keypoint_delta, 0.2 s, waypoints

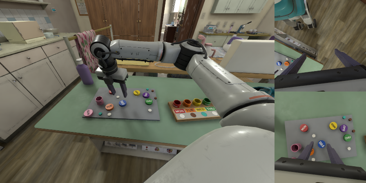R -99 336 382, 7 97 22, 95 -1 -30, 60. L -392 180 39, 0 100 0, -85 0 -52, 128. Head -32 40. Camera 1363, 0 64 77, 100 0 0

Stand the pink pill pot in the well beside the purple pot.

R405504501497499500498500501 L500499500500501500500500500 E501501
